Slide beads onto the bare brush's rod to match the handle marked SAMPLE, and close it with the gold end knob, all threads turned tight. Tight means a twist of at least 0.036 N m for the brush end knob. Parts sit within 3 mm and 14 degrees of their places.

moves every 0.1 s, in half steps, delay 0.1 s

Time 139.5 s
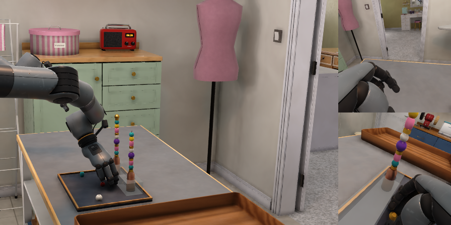C514 R457654636527595516550500413018t517530624i525563625m506565625r487540567e429564577 L411610702541587472443500418026t517483624i526425625m506456575r487460566e292538704

Rt500505500m500495500 Lt500496500i500506499m500500499r500500499
Rt500502499i500498499m500499499 Lt499500500i500501500m500500501r500500501
Rt501506498i500497499m500497499r500501498 Lt500498500i500498500
Rt501510497i500495498m500496498r500500497 Lm500500501r500500501
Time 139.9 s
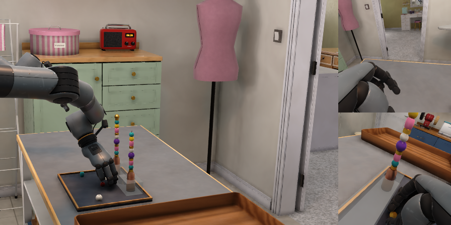C514 R457654636527595516550500413011t517533624i525560625m506561624r487540567e429564577 L411610702541587472443500418023t517482624i526429625m506456575r487460567e292538704

Rt501507498i500497499m500497499 L502502499
R500500500i500496499r500500497 L504504492
R500498500m500497499r500500497 L509508483
R500492497r500500497 L518514468499500498500
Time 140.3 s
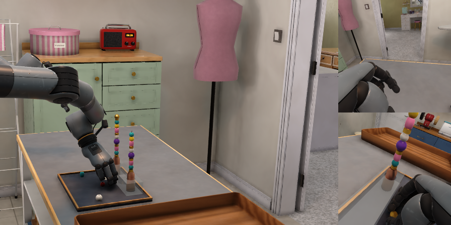C514 R456654636527595516550500413009t517534623i525559625m506561624r487540563e429564577 L412610701541587472443500418024t517481624i526426625m506456575r487460567e293539704

R499482493r500500497 L525520452498500497500
R500466484500496500500 L529526434496500498500
R501450476500492500500r500500497 L531528420496500498500
R507434464498488501500 L531528414495500497500
